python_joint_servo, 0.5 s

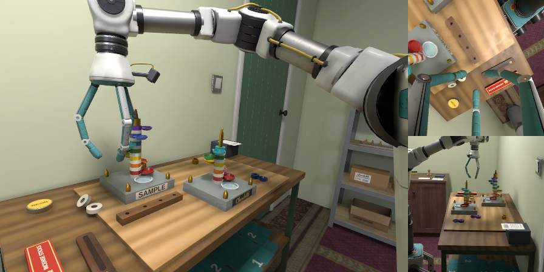R joints 128 16 -112 82 -60 83 129, 556 42 179, 0 0 -100, -34 94 0, 45, tips 0 -29 199, 25 14 199, -25 15 199. Torso joints 237. Base. Camera 152 290 310, 55 -81 -18, -82 -57 7
arm.servo_j([2.239, 0.273, -1.956, 1.426, -1.044, 1.442, 2.245])
arm.gripper.move(0.045)
arm.move_thumb(0.000, -0.029, 0.199)
arm.move_index(0.025, 0.014, 0.199)
arm.move_middle(-0.025, 0.015, 0.199)
torso.move(0.237)
base.move(0.000, 0.000, 0.000)

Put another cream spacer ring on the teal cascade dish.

arm.servo_j([2.048, 0.197, -2.025, 1.222, -1.131, 1.342, 2.125])
arm.move_thumb(0.000, -0.028, 0.199)
